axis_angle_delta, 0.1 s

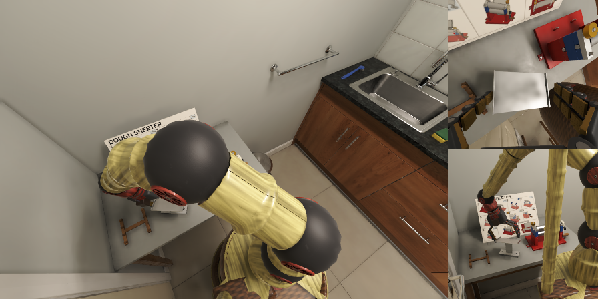R 354 325 974, -2 -33 -95, -21 -92 32, 132. Base. Camera 43 175 1730, 54 -18 -82, -31 -95 0

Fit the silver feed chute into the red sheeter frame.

position: -0.1 -0.8 -2.2; rotation: 0.68 -0.70 0.21 0.2
base: 0.0 0.0 0.0
